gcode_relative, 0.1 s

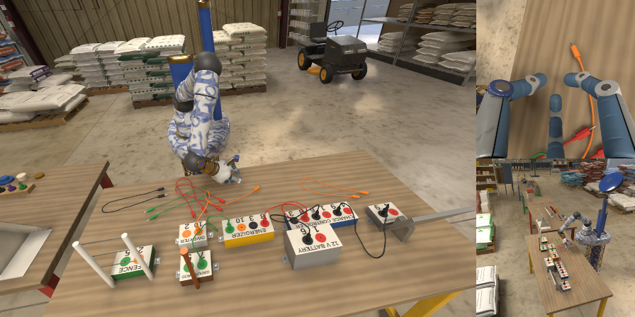R 385 191 96, -37 58 -72, 78 -24 -59, 28, tips 0 -22 147, 19 11 147, -19 11 146. Base. Camera 1080 132 714, -80 8 -60, 15 99 -6

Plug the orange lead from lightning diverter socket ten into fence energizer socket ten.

G91 G1 X4.8 Y15.3 Z-4.7 A-1.1 B5.9 C-5.1 S28.1
